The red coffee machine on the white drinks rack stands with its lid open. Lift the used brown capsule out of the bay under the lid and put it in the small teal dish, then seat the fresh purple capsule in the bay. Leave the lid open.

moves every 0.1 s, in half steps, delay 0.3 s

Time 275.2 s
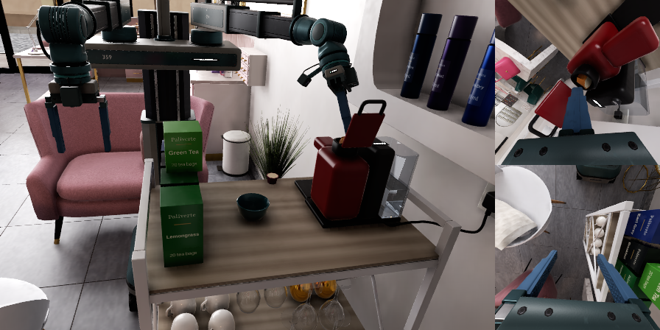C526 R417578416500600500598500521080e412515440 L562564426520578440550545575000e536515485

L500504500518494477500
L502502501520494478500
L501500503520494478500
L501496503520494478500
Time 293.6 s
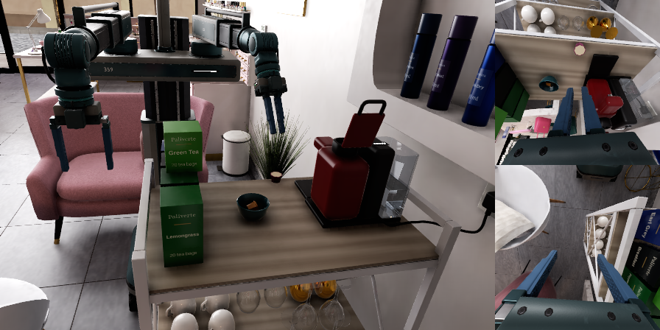C526 R417589416500600500598500521080e412526440 L526579463521585451592500539015e503526516

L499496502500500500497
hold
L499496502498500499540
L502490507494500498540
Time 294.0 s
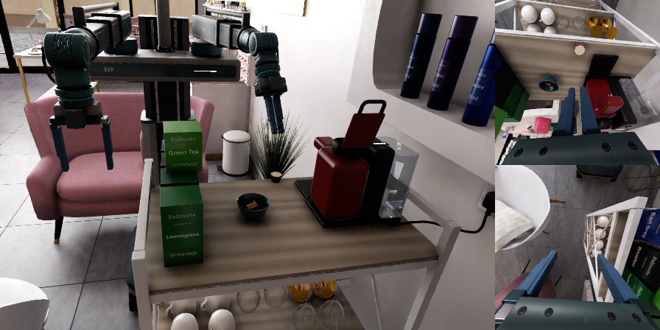C526 R417589416500600500598500521080e412526440 L526579463521585451592500539003e503526516

L504484517489498496540
L505478521487496495540
L505476519485496494534
L505480515488498493500
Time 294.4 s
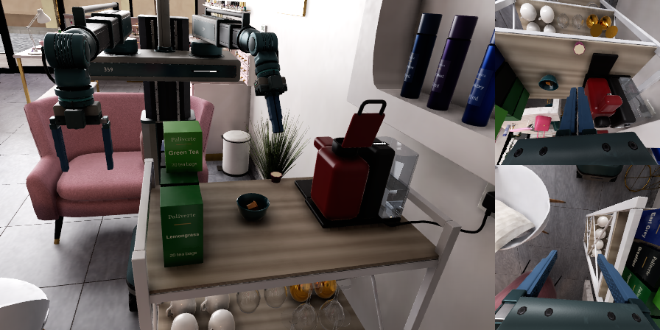C526 R417589415500600500598500521080e412526440 L527579463522584450592500539002e503526517

L504484512491500494500
L503490508494500498500
L500494504
hold
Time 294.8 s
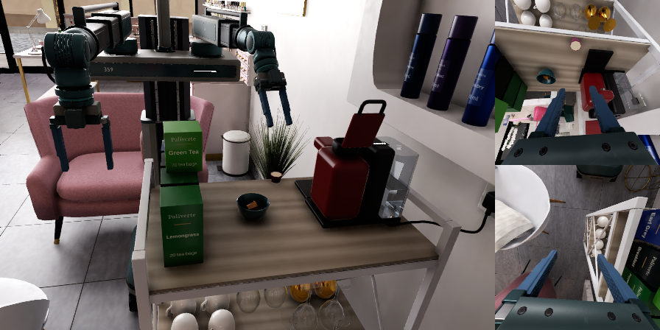C526 R417589416500600500598500521080e412526440 L528574467526577443591500541047e501526525

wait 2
R499504502e500506500 L499504502e501506498
R499516502e500520500 L499516502e501520498
R499530502e500534500 L499530502e500534500
R499542502e500540500 L499542502e501540496
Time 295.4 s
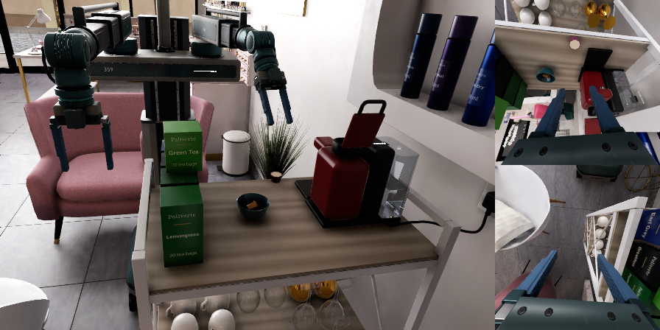C526 R417589415500600500598500521080e412526440 L528574467527576441591500542047e501526527

R499552502e500544500 L499554502e503544493
R499556502e500546500 L499556502e504546491
R499556502e500544500 L499552502e502544494
R499554502e500546500 L499548504e501546498
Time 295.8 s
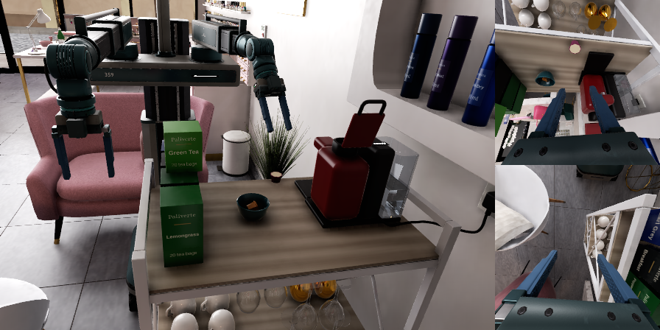C526 R417595415500600500598500521080e412532440 L528580467527576441591500542047e501532527

R499554502e500544500 L499548504e500544500
R499556502e500544500 L499550502e501544496
R499554502e500546500 L499548502e501546496
R499554502e500546500 L499548502e501546498
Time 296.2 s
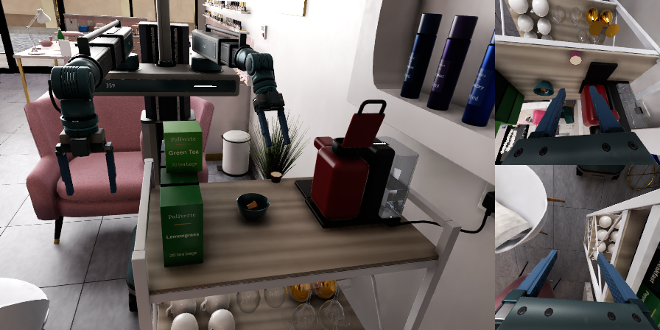C526 R417605415500600500598500521080e412542440 L528591467526578442591500542047e501542526

R499550502e500544500 L499546502e500544500
R499542502e500544500 L499538502e499544504
R499528502e500532500 L499524502e499532504
hold
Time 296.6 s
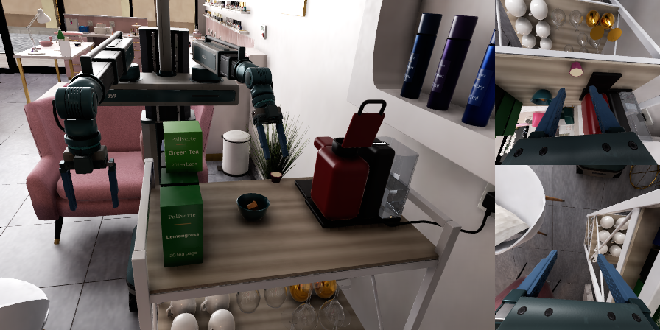C526 R417615415500600500598500521080e412552440 L528601467526577442591500542047e501552526

hold
L505504493506500502500
L508514484511500504500
L506516485513500505500
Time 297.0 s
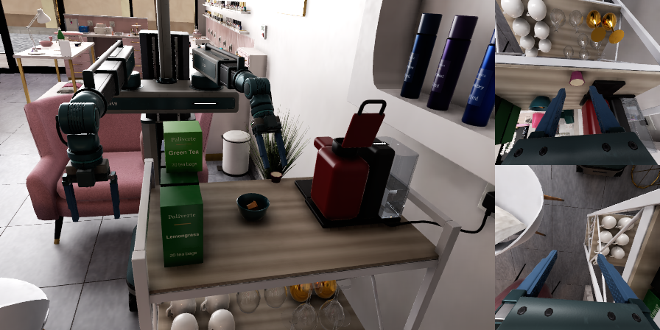C526 R417622415500600500598500521080e412559440 L528607467527576441591500541047e501559527

L501514496512500507500
L499510504510500506500
L499508504509500504500
hold
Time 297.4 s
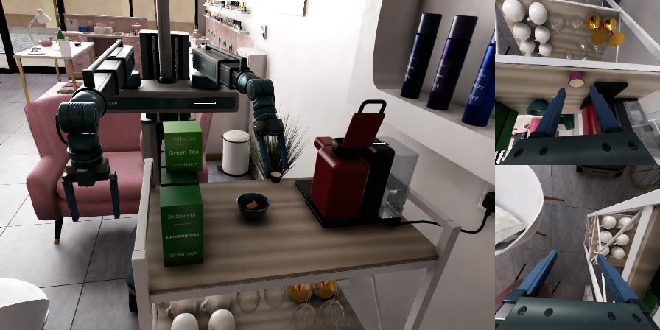C526 R417621415500600500598500521080e412558440 L529609465525580445591500542047e503558521

hold
hold
L499496502500500500497
hold
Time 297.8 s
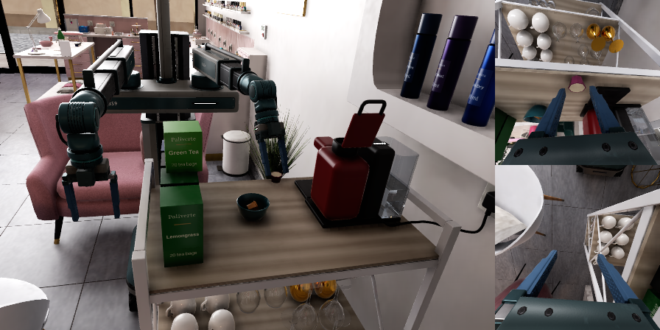C526 R417621415500600500598500521080e412558440 L529612465522584451591500542047e504558518

hold
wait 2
L499496502500500500497
hold
L499496502500500500497
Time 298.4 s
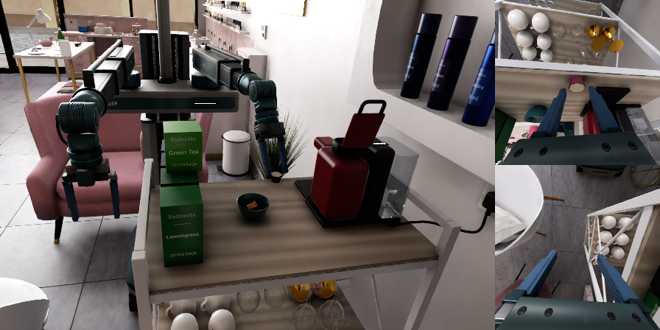C526 R417621416500600500598500521080e412558440 L529612465522584451591500542044e504558518

hold
L499496502500500500497
hold
L499496502500500500497
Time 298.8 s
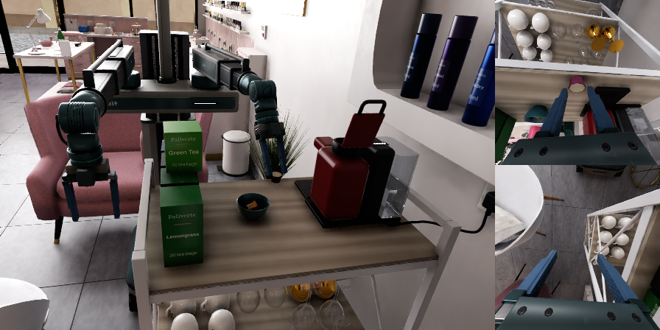C526 R417621416500600500598500521080e412558440 L529612465522584451591500542038e504558518

hold
hold
hold
hold
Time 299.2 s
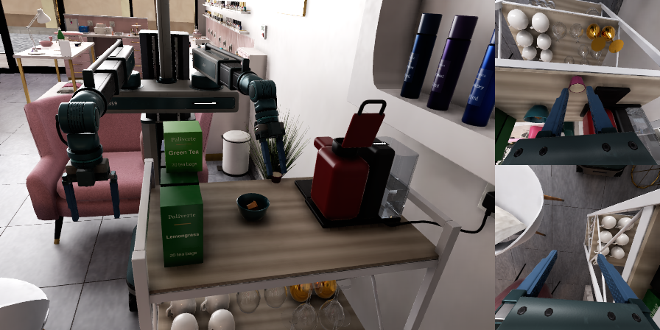C526 R417621416500600500598500521080e412558440 L529612465522584451591500542035e504558518

R499494502 L499494502
R499486502e500488500 L499486502e500488500
R499474502e500476500 L499474502e500476500
R499460502e500464500 L499460504e500464500
R499450502e500458500 L499450504e499458502
R499440502e500454500 L499442502e498454506
R499438502e500454500 L500440500e498454506
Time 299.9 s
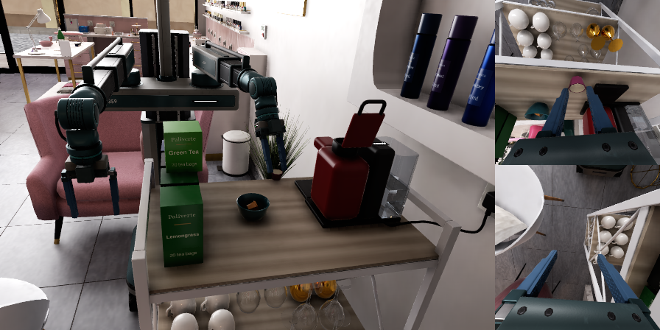C526 R417618415500600500598500521080e412556440 L529608465522584451591500542035e504556518

R499438502e500456500 L499442502e499456504
R499436502e500456500 L499440502e499456504
R499438502e500456500 L499442502e499456502
R499440502e500454500 L499444502e500454500
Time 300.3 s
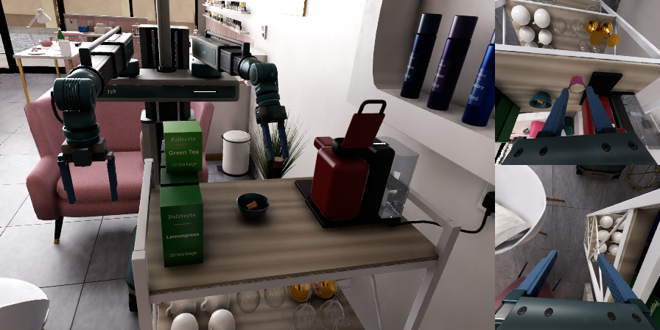C526 R417609415500600500598500521080e412546440 L529599465523584450591500542035e504546519

R499438502e500456500 L499444502e500456500
R499436502e500456500 L499442502e499456502
R499440504e500454500 L499444502e500454500
R499438504e500454500 L499442504e500454500
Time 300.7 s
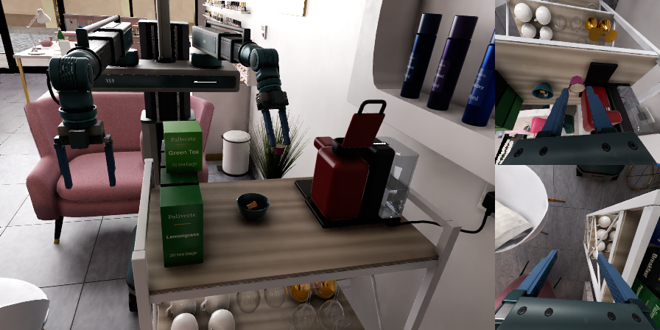C526 R417598415500600500598500521080e412536440 L529588465523583450591500542035e504536519

R499438502e501456498 L499444502e499456502
R499438502e501456498 L499444502e500456500
R499440502e501456498 L499446502e501456498
R499448502e501456498 L499454504e502456494
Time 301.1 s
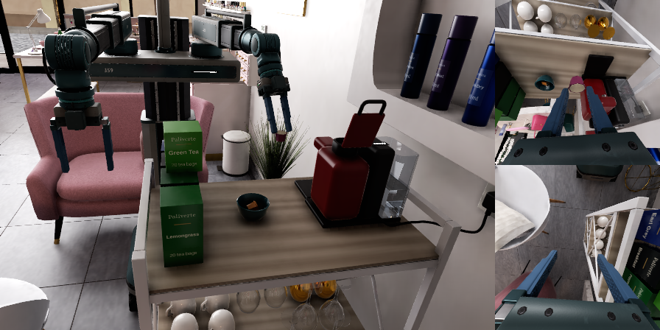C526 R417589416500600500598500521080e412526440 L529579465523583450591500542035e504526519

R499460502e501464498 L499464502e503464493
R499478502e501482498 L499480502e502482494
hold
L499498502
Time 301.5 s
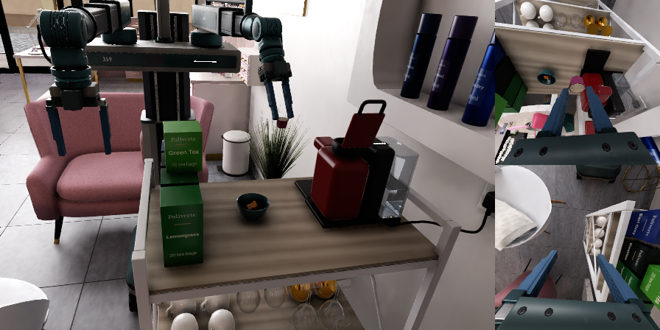C526 R417578416500600500598500521080e412516440 L529568465522584451591500542035e504516519

hold
hold
L515486482493498497500
L534476462485498494500
L553470441482496491500
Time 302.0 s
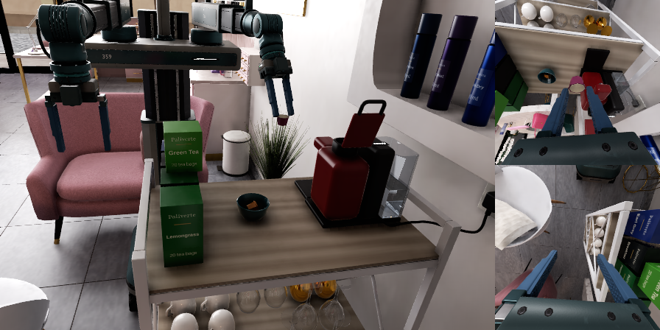C526 R417577416500600500598500521080e412514440 L529567465522584451591500542035e504514518

L564468430480496490500
L566472425484496492500
L568478426489496496500
L568484424493496497500
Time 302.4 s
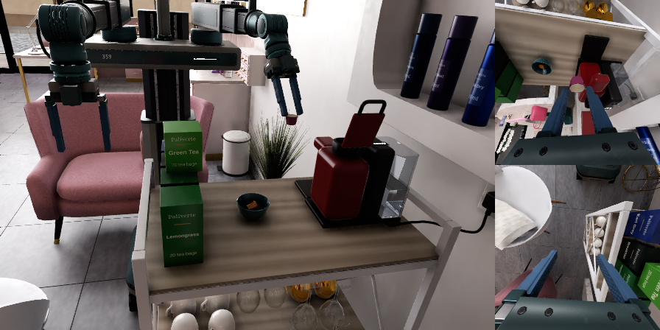C526 R417577416500600500598500521080e412514440 L536564457526579445590500543035e508514515

L568490426496496499500
L558492435
L546492447499498497500
L534492464499498497500
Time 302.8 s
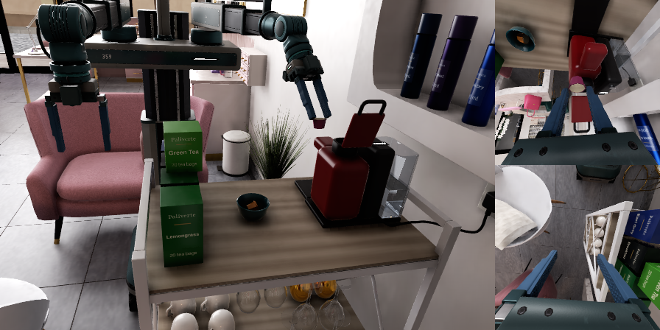C526 R417577416500600500598500521080e412514440 L550560441531573439589500546035e519514501

L522492476498498499500
L511494489
hold
hold
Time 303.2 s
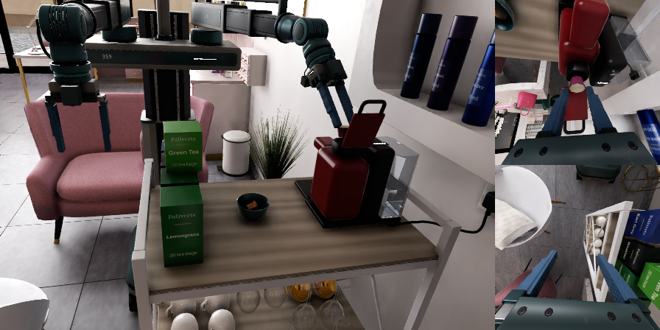C526 R417577416500600500598500521080e412514440 L561560428533572439588500547035e528514489

hold
L500506500506500502500
L501516496510500506500
L500520496514500508500
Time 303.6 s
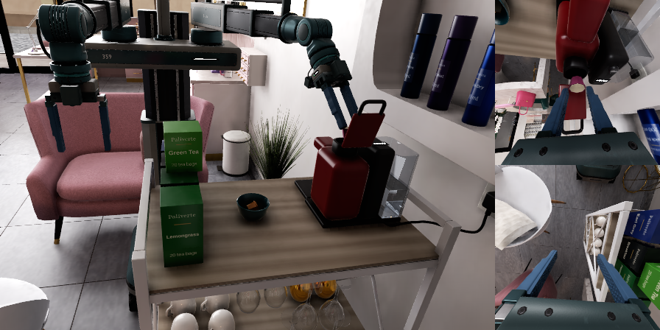C526 R417577416500600500598500521080e412514440 L562559427533572439588500548035e529514487

L500518500514500508500
L499516504512500507500
L498512506512500507500
L496510505510500506500
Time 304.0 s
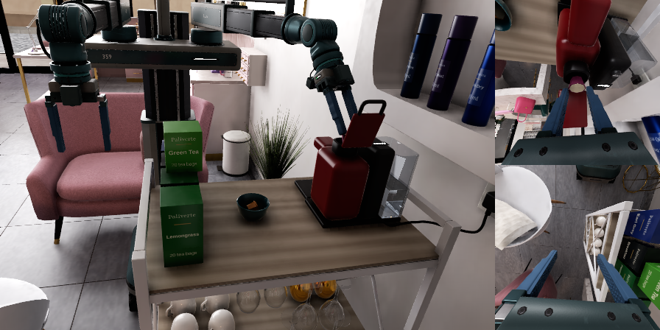C526 R417577416500600500598500521080e412514440 L563563426530578445588500548035e531514483

L496506505507500503500
L499502504504500501500
hold
L499496502
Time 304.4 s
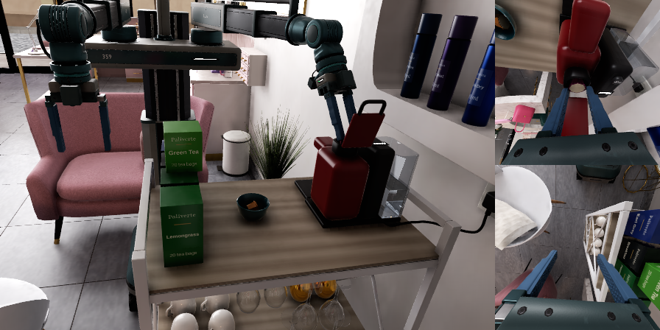C526 R417577416500600500598500521080e412514440 L562567426526583451588500548035e533514479

L497496501500500500500
L497496501500500500508
hold
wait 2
L499494504498500499500
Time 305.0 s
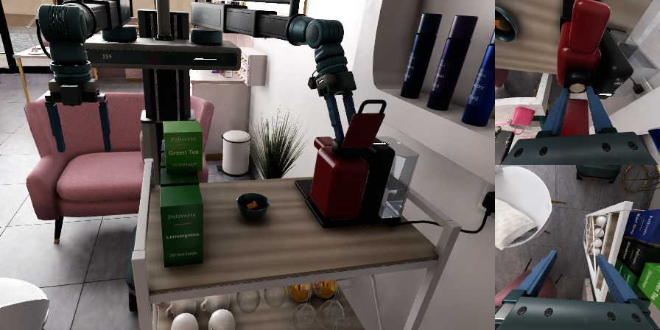C526 R417577416500600500598500521080e412514440 L562567426526584452588500548035e533514478

L497488507493500497500
L495480513488500493500
L491474518486500492500
L486474525486500492500
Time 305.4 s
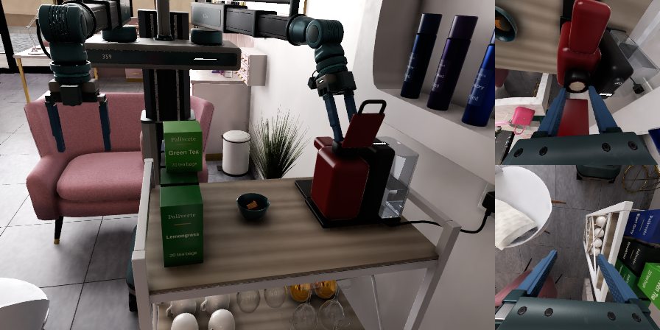C526 R417577416500600500598500521080e412514440 L562567426526584452588500548043e533514479

L478472541486500492500
L470472555486500492500
L469478557490500494500
L474484546493500495500
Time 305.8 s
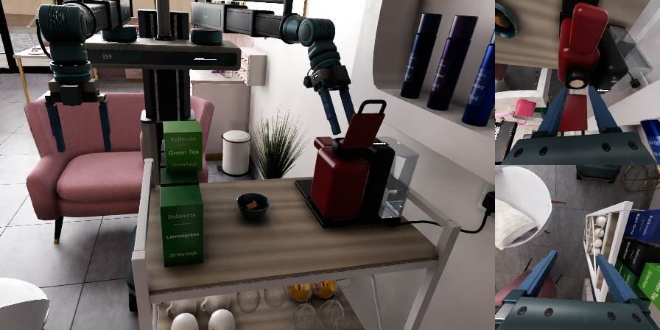C526 R417577416500600500598500521080e412514440 L561564429529579446588500548043e529514487

L481490533
L487494523498500499500
L492494514
hold
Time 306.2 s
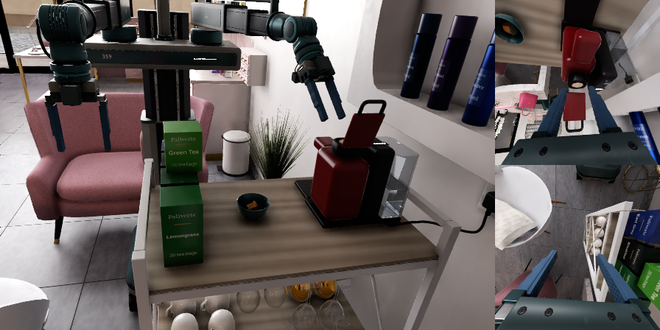C526 R417577416500600500598500521080e412514440 L555559440533572439588500548043e522514501

hold
hold
hold
L499496502
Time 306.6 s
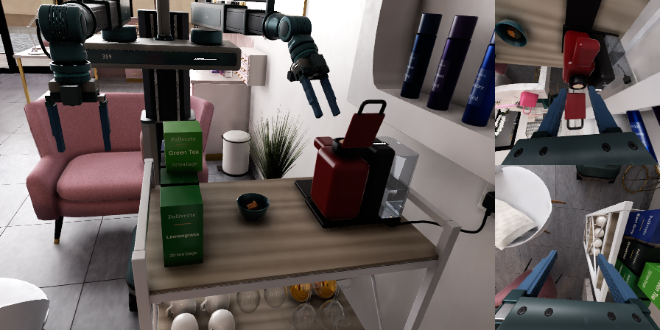C526 R417577416500600500598500521080e412514440 L553559443533571438588500548043e520514504

hold
hold
hold
hold
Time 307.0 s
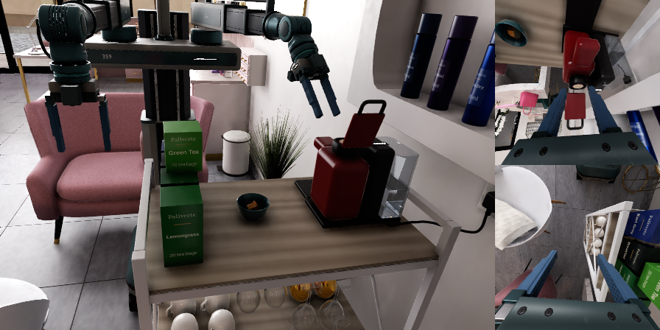C526 R417577416500600500598500521080e412514440 L553559443533571438588500548043e520514504

hold
hold
hold
hold
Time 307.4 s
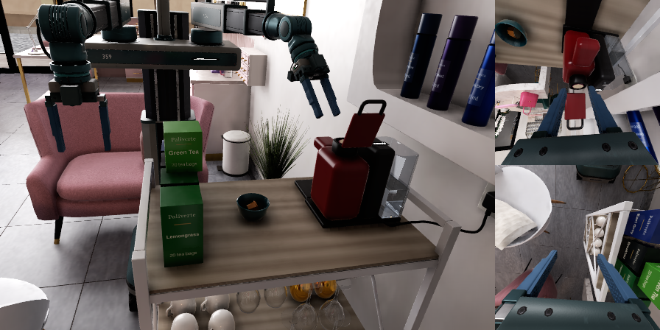C526 R417577416500600500598500521080e412514440 L553559443533571438588500548043e520514504

done
